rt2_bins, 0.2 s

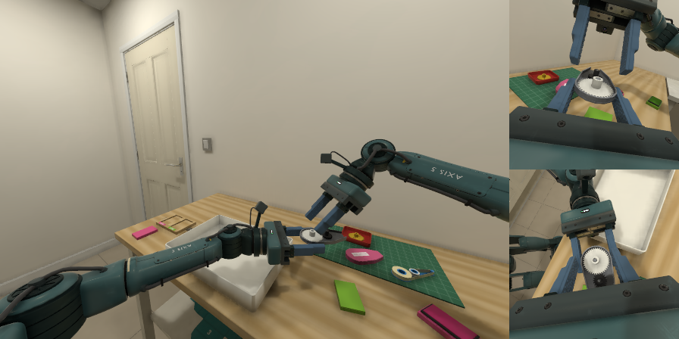R 483 -210 183, 7 63 -77, 99 -10 1, 55. L 483 -209 133, -9 -100 0, -100 9 -2, 59. Base. Camera 122 -12 389, 97 -13 -19, -13 -99 0

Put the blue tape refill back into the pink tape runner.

0 127 99 135 128 128 128 127 128 128 128 128 128 128 141 128 128 128
